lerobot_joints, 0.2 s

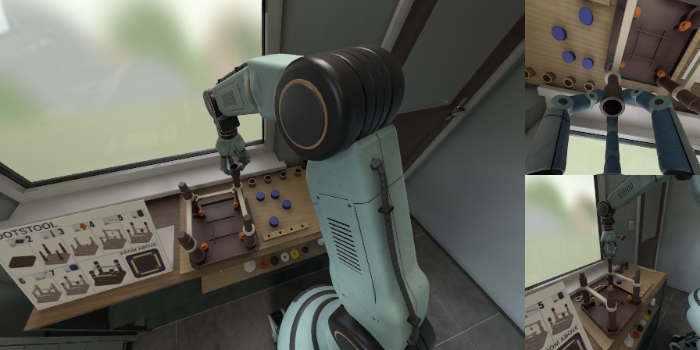R joints -17 25 88 -3 63 -54, 510 151 268, 0 -2 -100, 30 95 -2, 29, tips 0 -22 146, 19 11 146, -21 12 146. Torso joints 313. Base. Camera 44 187 743, 63 -19 -75, -29 -96 0
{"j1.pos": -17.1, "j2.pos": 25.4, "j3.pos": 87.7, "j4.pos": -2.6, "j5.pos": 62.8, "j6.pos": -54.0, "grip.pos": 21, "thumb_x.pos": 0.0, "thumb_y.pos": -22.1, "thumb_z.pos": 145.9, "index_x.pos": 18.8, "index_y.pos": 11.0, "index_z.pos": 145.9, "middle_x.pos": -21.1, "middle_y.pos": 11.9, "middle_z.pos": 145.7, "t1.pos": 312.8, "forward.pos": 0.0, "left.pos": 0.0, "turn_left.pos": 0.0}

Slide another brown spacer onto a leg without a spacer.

{"j1.pos": -17.1, "j2.pos": 27.2, "j3.pos": 89.8, "j4.pos": -2.7, "j5.pos": 58.8, "j6.pos": -53.8, "grip.pos": 10, "thumb_x.pos": 0.0, "thumb_y.pos": -8.4, "thumb_z.pos": 139.9, "index_x.pos": 0.8, "index_y.pos": 0.0, "index_z.pos": 136.0, "middle_x.pos": -3.1, "middle_y.pos": 2.2, "middle_z.pos": 136.8, "t1.pos": 312.8, "forward.pos": -0.2, "left.pos": 0.1, "turn_left.pos": 0.0}
